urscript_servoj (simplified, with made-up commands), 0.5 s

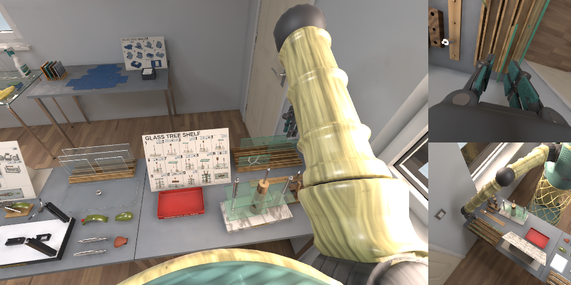R joints 113 20 -36 78 40 -43 41, 703 -719 185, 0 0 -100, 96 -26 0, 30. Torso joints 811. Base. Head -23 45. Camera 129 -33 893, 65 -27 -71, -38 -92 0
servoj([1.9705, 0.3441, -0.6299, 1.3696, 0.6975, -0.7498, 0.7235])
rq_move(187)
set_torso([0.811])
set_base([0.000, 0.000, 0.0000])
set_head([-0.3942, 0.7819])

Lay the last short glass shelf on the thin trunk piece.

servoj([1.9684, 0.3442, -0.6293, 1.3669, 0.6977, -0.7505, 0.7246])
set_base([0.016, 0.000, -0.0022])
set_head([-0.3919, 0.7816])
